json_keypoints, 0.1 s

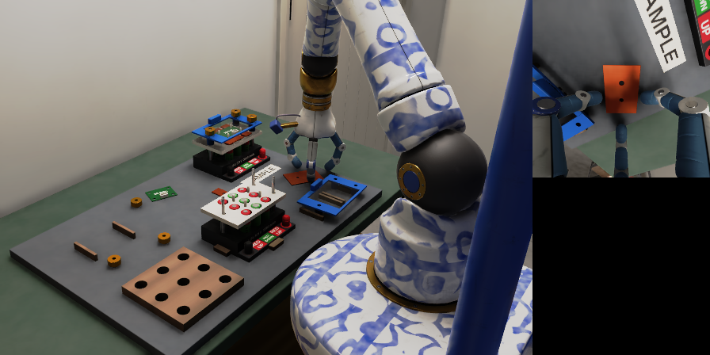R 435 -284 33, 0 1 -100, 49 -87 -1, 59, tips 0 -38 139, 33 19 139, -33 19 139. Base. Camera -161 666 630, 53 -70 -48, -79 -61 2
{"arm": {"points": [435.6, -285.6, 153.3, 415.8, -249.8, 33.7, 454.4, -319.1, 32.9], "thumb": [0.0, -37.5, 139.5], "index": [32.8, 18.8, 139.4], "middle": [-32.5, 19.0, 139.5]}, "base": [0.0, 0.0, 0.000]}

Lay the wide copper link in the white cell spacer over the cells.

{"arm": {"points": [435.5, -285.5, 143.0, 415.8, -249.5, 23.4, 454.6, -319.4, 22.7], "thumb": [0.0, -37.7, 139.5], "index": [33.2, 19.1, 139.8], "middle": [-32.5, 19.3, 139.6]}, "base": [-0.1, 0.0, 0.000]}
